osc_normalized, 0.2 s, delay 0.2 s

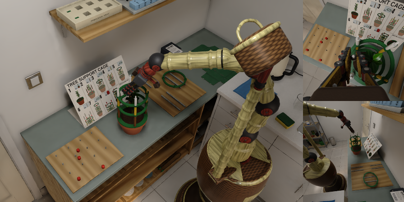R 489 439 389, 41 32 -85, 61 -79 0, 12. Camera -411 935 1463, 54 -39 -75, -53 -85 6

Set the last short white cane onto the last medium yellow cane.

[0.008, -0.216, -0.056, 0.003, -0.008, -0.034, 1.00]
